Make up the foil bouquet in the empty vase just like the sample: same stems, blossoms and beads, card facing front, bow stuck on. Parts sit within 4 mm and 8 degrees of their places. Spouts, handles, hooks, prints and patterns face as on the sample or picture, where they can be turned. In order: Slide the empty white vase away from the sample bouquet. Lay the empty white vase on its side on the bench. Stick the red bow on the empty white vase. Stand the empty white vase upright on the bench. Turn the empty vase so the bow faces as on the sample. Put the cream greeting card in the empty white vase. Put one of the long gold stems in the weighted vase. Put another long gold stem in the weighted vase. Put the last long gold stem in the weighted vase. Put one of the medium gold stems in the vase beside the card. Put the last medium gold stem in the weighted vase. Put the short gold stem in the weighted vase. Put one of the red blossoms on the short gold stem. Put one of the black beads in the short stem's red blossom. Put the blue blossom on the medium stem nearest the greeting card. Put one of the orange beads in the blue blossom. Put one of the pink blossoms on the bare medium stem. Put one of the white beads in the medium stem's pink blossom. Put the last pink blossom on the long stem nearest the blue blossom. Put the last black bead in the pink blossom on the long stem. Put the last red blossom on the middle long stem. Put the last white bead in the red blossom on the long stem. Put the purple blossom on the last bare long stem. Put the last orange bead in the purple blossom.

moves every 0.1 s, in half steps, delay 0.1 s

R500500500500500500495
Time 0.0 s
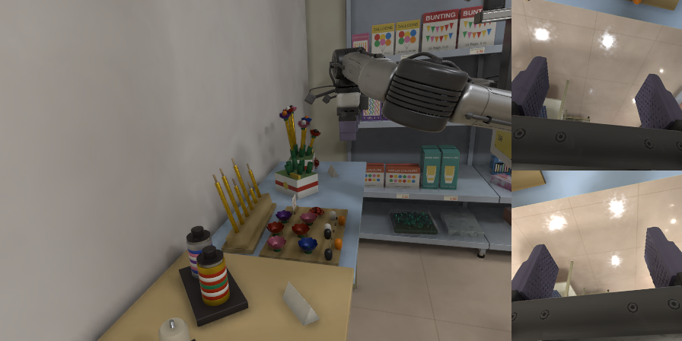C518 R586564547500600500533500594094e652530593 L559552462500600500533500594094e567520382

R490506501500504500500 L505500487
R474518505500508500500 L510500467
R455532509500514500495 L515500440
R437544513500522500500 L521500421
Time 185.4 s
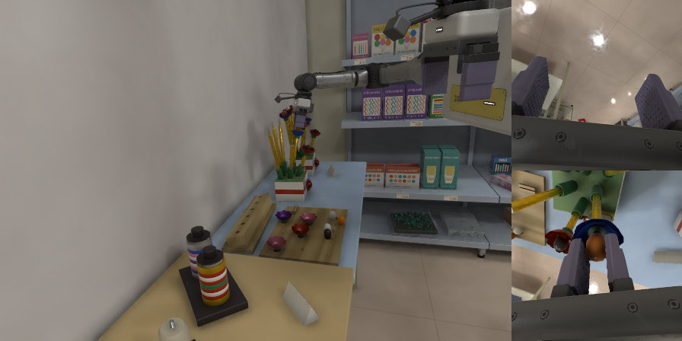C518 R539567583478596482493517598021e629525610 L576521377500600500498500600094e621500314

R497522494
R497522494
R499520494
hold
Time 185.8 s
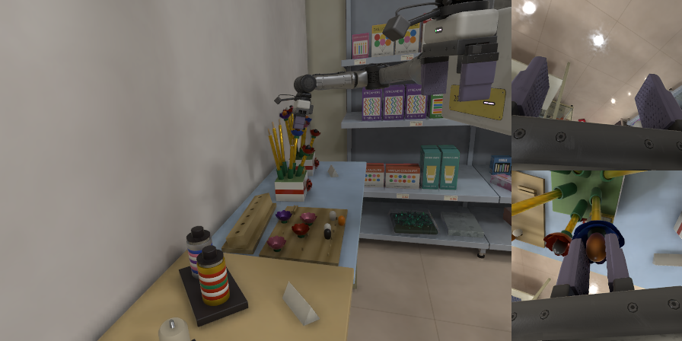C518 R539568584477596482493517598021e629526610 L576521378500600500498500600094e621500314

hold
hold
R499522494e494500499
R499526492
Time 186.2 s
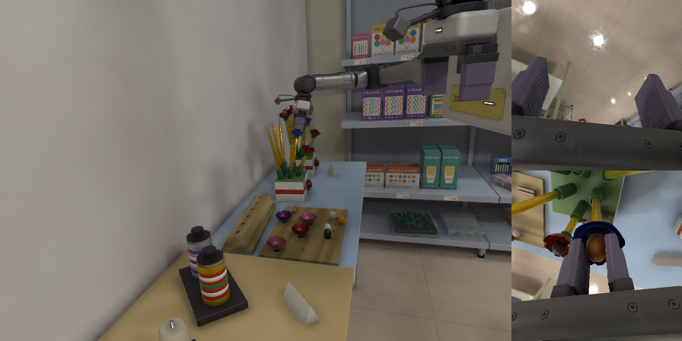C518 R538569583477596482493517598021e629525610 L576521377500600500498500600094e621500314

R499522494
hold
hold
hold
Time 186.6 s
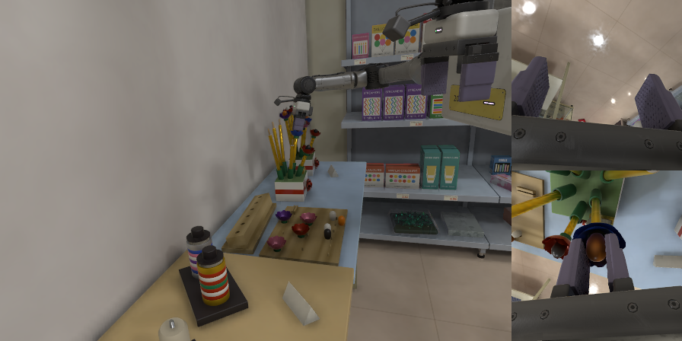C518 R538570583477596482493517598021e629525610 L576521377500600500498500600094e621500314

R502502498500500500500
hold
R500502498
hold
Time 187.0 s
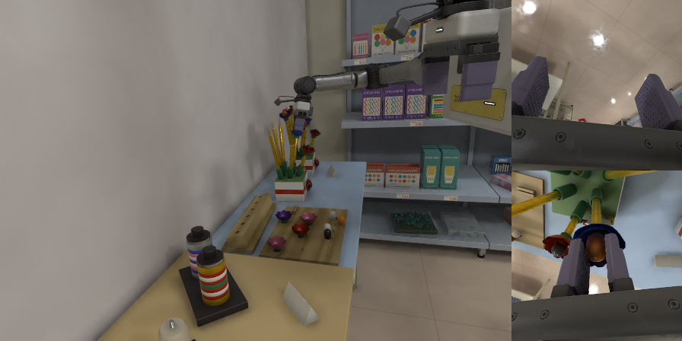C518 R538570583477596482493517598021e629525610 L576521377500600500498500600094e621500314

R500500500
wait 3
R500500500500500500511
hold
hold
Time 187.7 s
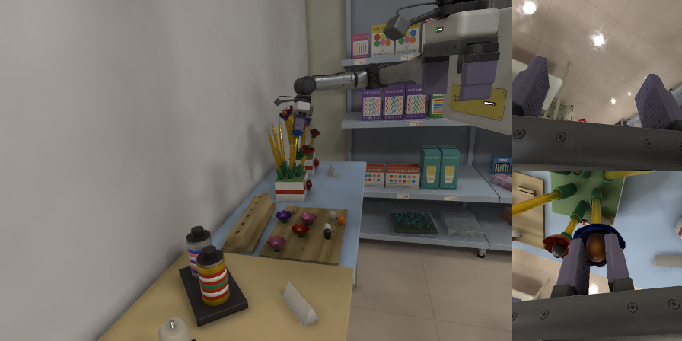C518 R538570583477596482493517598021e629525610 L576521377500600500498500600094e621500314

hold
hold
hold
hold
hold
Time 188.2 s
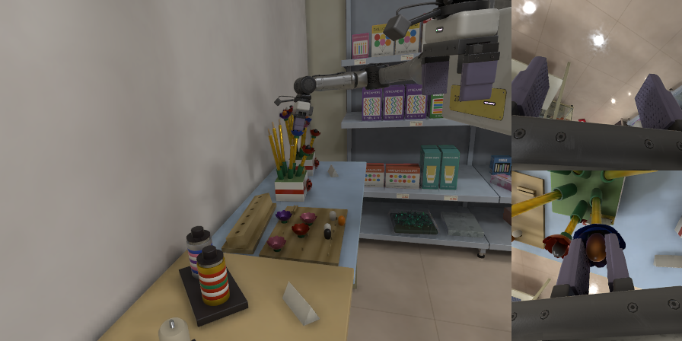C518 R538570583477596482493517598028e629525610 L576521377500600500498500600094e621500314

hold
R502494500
R506482499502500498500
R506462481502498496500
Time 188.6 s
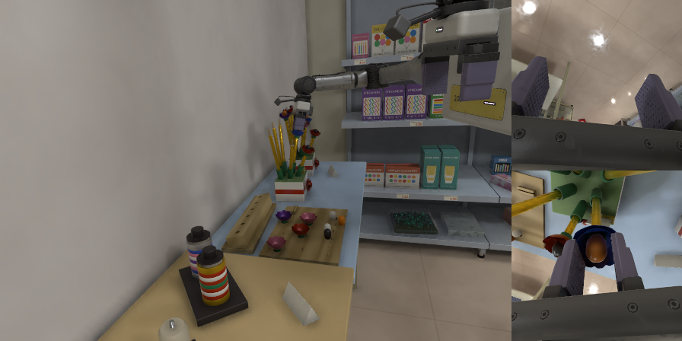C518 R539569583477596482493517598032e629525610 L576521377500600500498500600094e621500314

R503442453504496496500
R499450424505494495500
R494476400505492495500
R493512392505492493500
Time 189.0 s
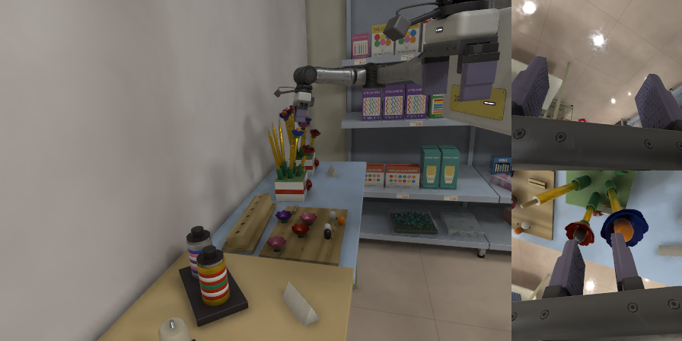C518 R539559571481597485490514599032e622527607 L576521377500600500498500600094e621500314

R494542394505492493500
R494558398505492493500
R496564398505492493539
R494564398505492495500
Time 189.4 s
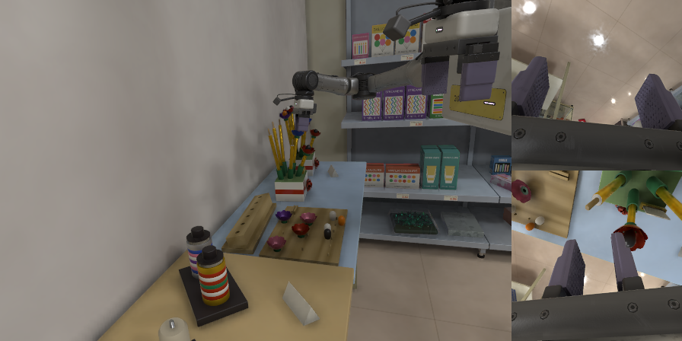C518 R538568548487598488485510598032e608538599 L576521377500600500498500600094e621500314

R494562398505492495500e440546451
R494562400505492493500e439544445
R494564402505494495500
R495572406505494495500
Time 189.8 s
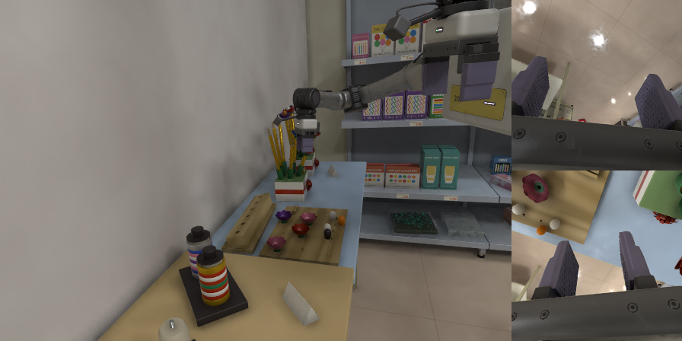C518 R537582525491599492479506598055e595549587 L576521377500600500498500600094e621500314

R495578410505492493500
R496586418505492493500
R495592426505492495500
R497594438505492495500
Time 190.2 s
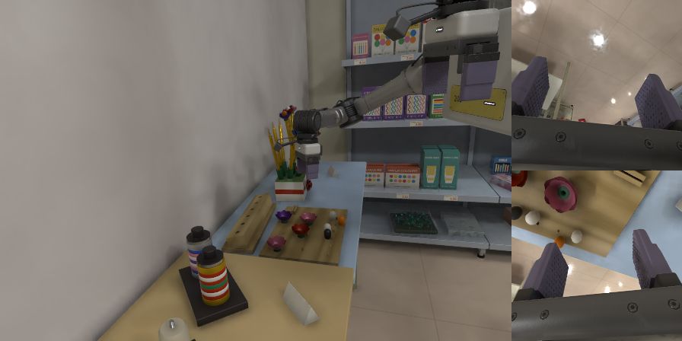C518 R537597508496600496474503597071e588557575 L576521377500600500498500600094e621500314

R498590450505494495500
R500574464504494496500
R499550476502496498500
R499528488
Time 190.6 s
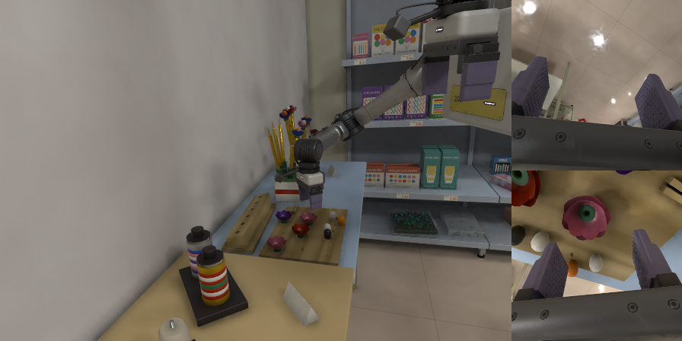C518 R537618496500600500469500595071e585567561 L576521377500600500498500600094e621500314

R500510496
R500502500
hold
hold
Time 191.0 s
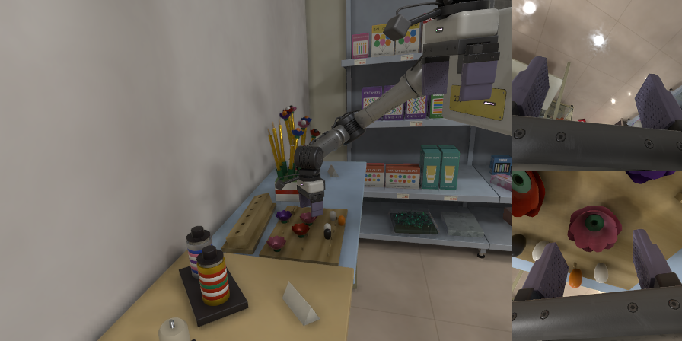C518 R537621495500600500469500595071e585568560 L576521377500600500498500600094e621500314

R494506499
R487516495
R487522495
R492524497
R496524498
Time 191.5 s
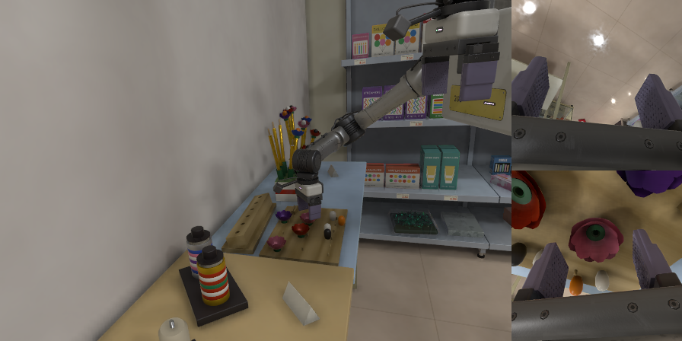C518 R534624494500600500469500595071e585569558 L576521377500600500498500600094e621500314

R498524498e497502494
R500516500
R498506500
hold
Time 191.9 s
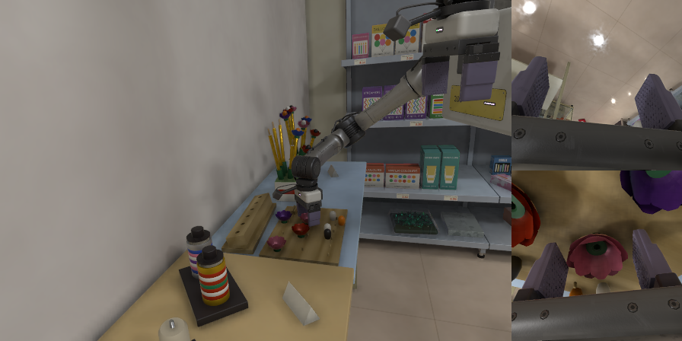C518 R534628494500600500469500595071e584570557 L576521377500600500498500600094e621501314

R500500500500500500497
hold
hold
R500500500500500500497
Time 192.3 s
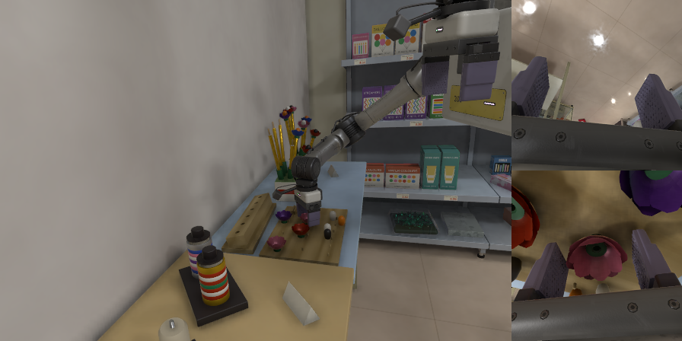C518 R534628494500600500469500595068e584570557 L576521377500600500498500600094e621501314

hold
R500500500500500500497
hold
R500500500500500500497
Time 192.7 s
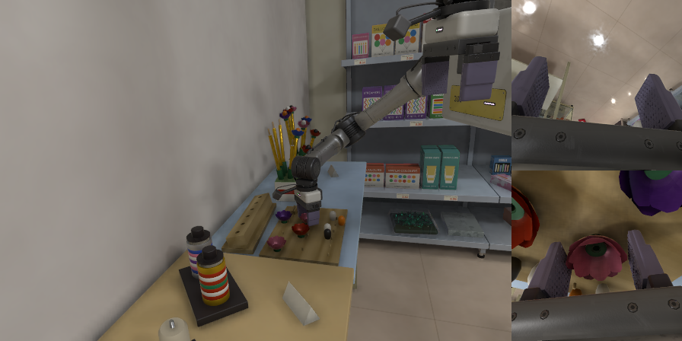C518 R534628494500600500469500595062e584570557 L576521377500600500498500600094e621501314

hold
R500500500500500500497
hold
R500500500500500500497
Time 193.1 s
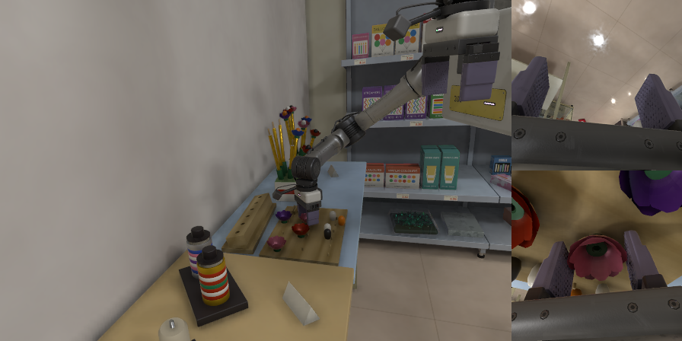C518 R534628494500600500469500595056e584570557 L576521377500600500498500600094e621501314

hold
hold
R500500500500500500497
hold
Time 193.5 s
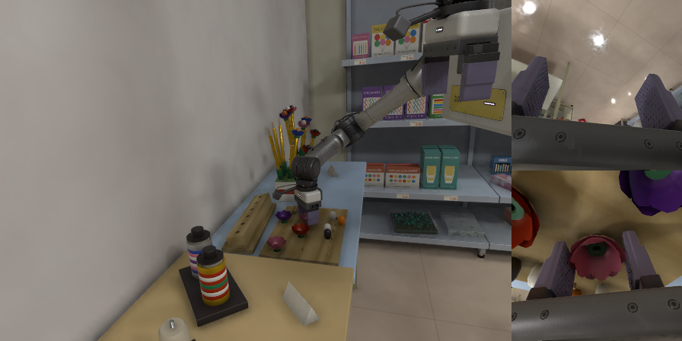C518 R534628494500600500469500595051e584570557 L576521377500600500498500600094e621501314

hold
R500500500500500500497
hold
hold
R500496500500500500497
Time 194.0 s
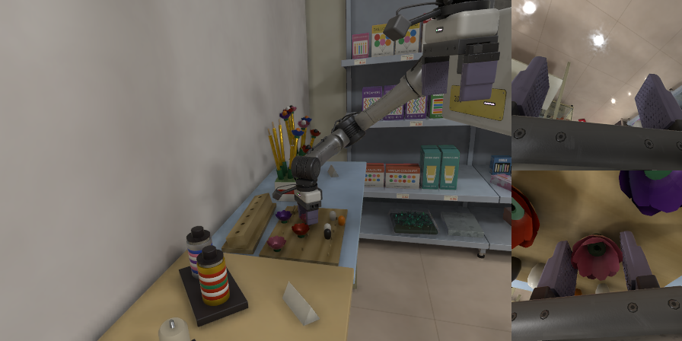C518 R534628494500600500469500595048e584570557 L576521377500600500498500600094e621501314

R500480500
R500460502
R499444512502498500500
R499434528504496500497
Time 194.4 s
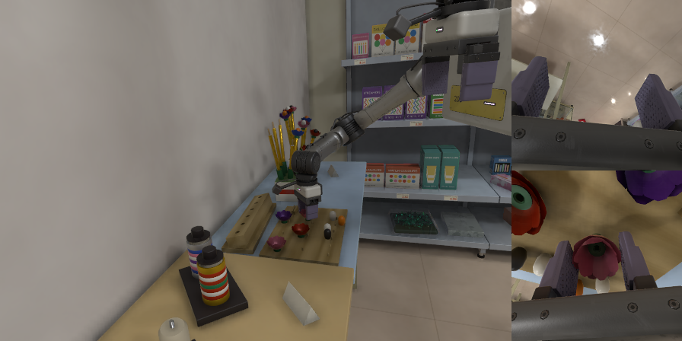C518 R534620495500600500468500595045e584567559 L576521377500600500498500600094e621501314

R498424551508492501496
R496418571510490503500
R497418577512490503500
R497418579512490501500
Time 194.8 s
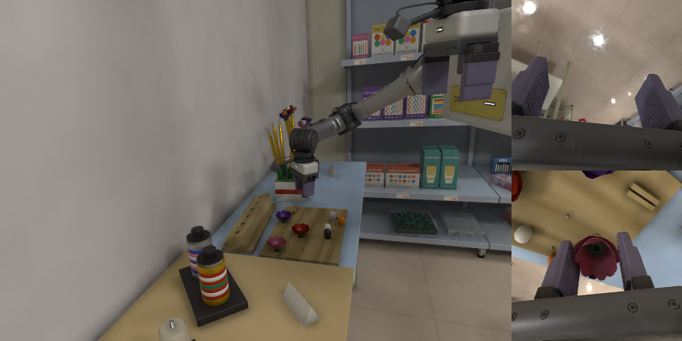C518 R533603509497600507462492592042e584557570 L576521377500600500498500600094e621501314

R497416577512488501500
R497416579512488503500
R497416579510490503500e516440548
R497416579510490501500
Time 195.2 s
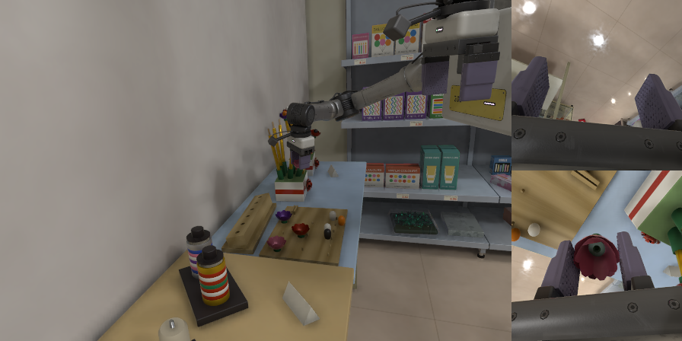C518 R532587524495599515455485588042e586549578 L576521377500600500498500600094e621501314

R495416579512490501500
R495418577512490503500e519436538
R496430569510490503500e520436536
R497446559508492501500
